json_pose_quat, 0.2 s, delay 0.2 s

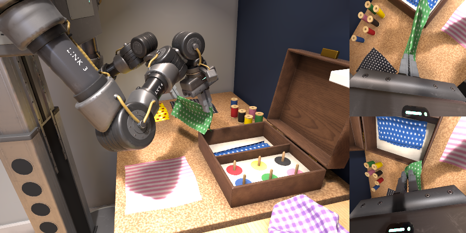R 469 -27 153, 28 7 -96, -78 -56 -27, 6. L 371 107 154, 46 -18 -87, -77 -56 -29, 2. Camera 346 -706 461, 2 90 -44, 100 -5 -6
{"right": {"position": [0.469, -0.027, 0.153], "rotation": [0.097, -0.878, 0.457, -0.107], "gripper": 0.006}, "left": {"position": [0.371, 0.107, 0.154], "rotation": [0.033, -0.848, 0.466, -0.252], "gripper": 0.002}}

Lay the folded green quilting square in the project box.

{"right": {"position": [0.523, -0.028, 0.173], "rotation": [0.109, -0.927, 0.341, -0.110], "gripper": 0.005}, "left": {"position": [0.394, 0.078, 0.173], "rotation": [0.019, -0.897, 0.349, -0.272], "gripper": 0.005}}
